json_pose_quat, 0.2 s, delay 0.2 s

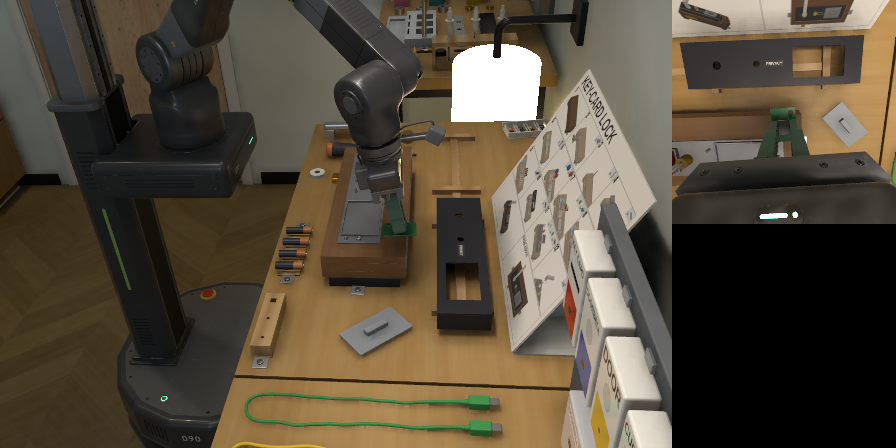R 529 -374 114, 18 0 -98, 5 -100 1, 15. Camera 584 -1263 721, -14 81 -56, 99 12 -8
{"arm": {"position": [0.529, -0.374, 0.114], "rotation": [0.001, 0.996, 0.026, 0.090], "gripper": 0.015}}

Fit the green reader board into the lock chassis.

{"arm": {"position": [0.481, -0.270, 0.132], "rotation": [0.001, 0.996, 0.009, 0.090], "gripper": 0.010}}
